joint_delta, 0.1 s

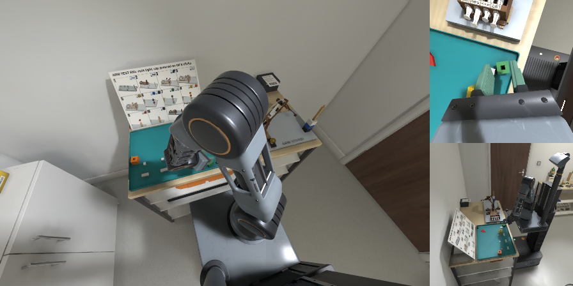R joints -41 17 139 -53 53 150, 337 80 86, 27 -61 -75, -91 -41 1, 33. Torso joints 466. Base. Camera 8 145 682, 54 -17 -82, -30 -95 0

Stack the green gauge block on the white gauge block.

R506506499499492501500
